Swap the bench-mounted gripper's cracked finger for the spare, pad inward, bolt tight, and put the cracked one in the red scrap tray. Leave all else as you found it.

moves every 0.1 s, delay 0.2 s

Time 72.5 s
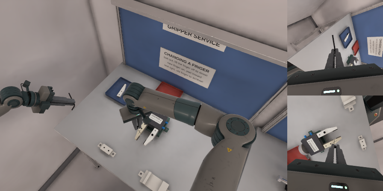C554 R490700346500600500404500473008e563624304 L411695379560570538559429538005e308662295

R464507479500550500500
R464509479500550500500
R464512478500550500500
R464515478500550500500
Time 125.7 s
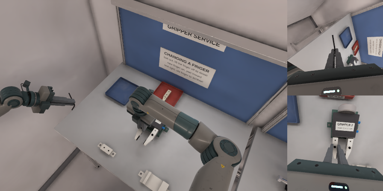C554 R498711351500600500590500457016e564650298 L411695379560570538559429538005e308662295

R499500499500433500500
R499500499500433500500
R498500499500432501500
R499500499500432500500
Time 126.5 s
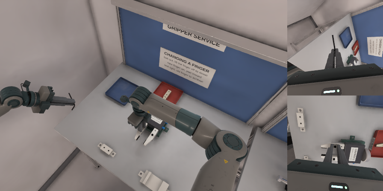C554 R498711351500600500543500590016e566642299 L411695379560570538559429538005e308662295

R498500499500433500500
R498500499500433500500
R499500499500432500500
R499500499500432500500
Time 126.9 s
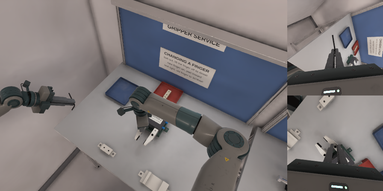C554 R498710351500600500467500594016e566639300 L411695379560570538559429538005e308662295

R499500499500432500500
R499500499500433500500
R499500499500433500500
R499500499500433500500
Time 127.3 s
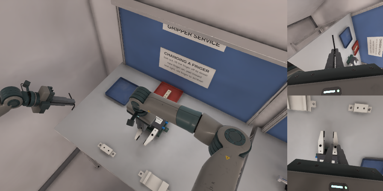C554 R498710351500600500409500542016e566636300 L411695379560570538559429538005e308662295

R499500499500433500500
R499500499501436500500
R499500499501454500500
R499500499500479500483
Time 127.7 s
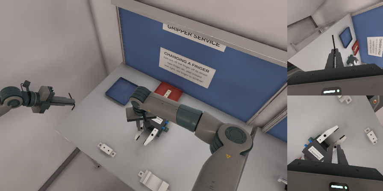C554 R498710351499600500406499466016e566634301 L411695379560570538559429538005e308662295

R499500499500513499500
R499501499500541499500
R499501499500559500500e498503501
R499501500500566500500
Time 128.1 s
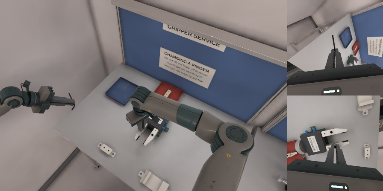C554 R498710351500600500413500450008e566634301 L411695379560570538559429538005e308662295

R499501500500567500500
R499501500500568500500
R500501500500568500500
R500501500500568500500
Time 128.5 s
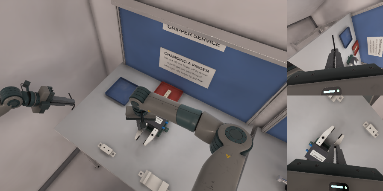C554 R498710351500600500403500523008e566635301 L411695379560570539559429538005e308662295

R500501499500568500500
R500501499500568500500
R500501499500568500500
R500501499500568500500
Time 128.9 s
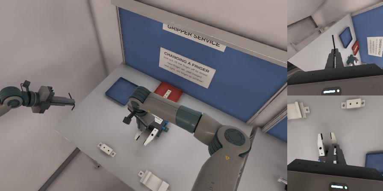C554 R498710351499600500448500585008e566638300 L410695379560570538559429538005e308662295

R500501499500568500500
R500501499500567500500
R500501498499567500500
R500501498499568500500
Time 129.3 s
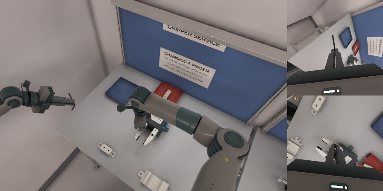C554 R498710351499600500524500597008e566642299 L411695379560570538559429538005e308662295

R500501498499568500500
R500501498499568499500
R500501498499568499500
R500501498499568500500
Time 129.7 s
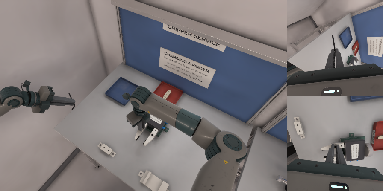C554 R498710351499600501586501551008e565646298 L411695379560570538559429538005e308662295

R500501498500568500500
R500501498500568500500
R499501498499567500500
R499501498499567500500
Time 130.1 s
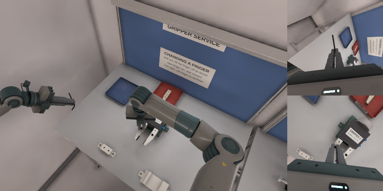C554 R498710351499600501597501474008e564650297 L411695379560570538559429538005e308662295

R499501498499568500500
R499501498499568500500
R499501498500568500500
R499501498500564500500e493512499
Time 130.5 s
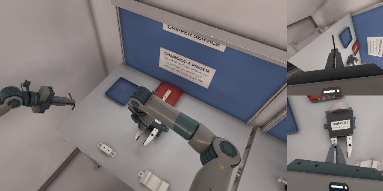C554 R498710351499600500550501413008e563655296 L411695379560570538559429538005e308662295

R499501498500546500500
hold
R499501499499509500500
hold
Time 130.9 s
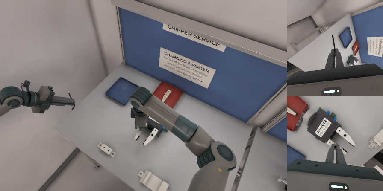C554 R498710351500600501486501401008e562658296 L411695379560570538559429538005e308662295

hold
hold
R499501499500478500515
R499501499500456500508
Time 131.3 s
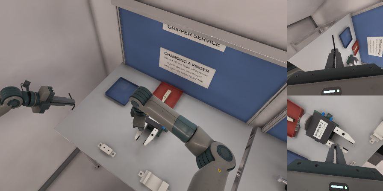C554 R498710351499600500482500402008e562658296 L411695379560570538559429538005e308662295

R499500499500439500500
R498500499501434500500
R498500499501432500500
R498500499501432500500
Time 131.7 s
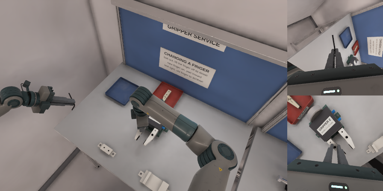C554 R498711351500600500530500405016e563654297 L411695379560570538559429538005e308662295

R499500499500432500500
R499500499500432500500
R500500499500432500500
R499500500501433500500
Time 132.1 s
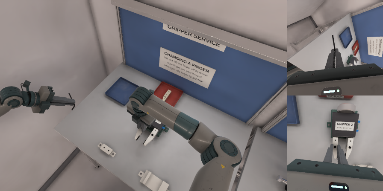C554 R498711351500600500589500454016e564650298 L411695379560570539559429538005e308662295

R499500499500433500500
R499500499500432500500
R499500499500432500500
R499500499500432500500
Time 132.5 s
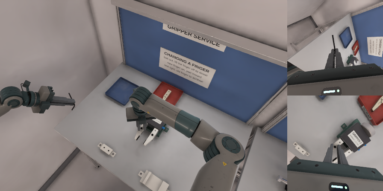C554 R498711351500600500595500531016e565646299 L411695379560570538559429538005e308662295

R498500499500432500500
R499500499500432500500
R499500499501432500500
R499500499500433500500
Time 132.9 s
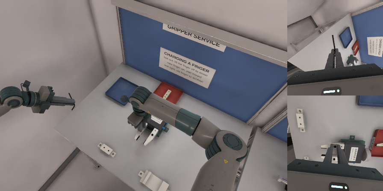C554 R498711351500600500544500590016e566642299 L411695379560570538559429538005e308662295

R499501499500432500500
R498500499500432500500
R498500499500432500500
R499500499500432500500
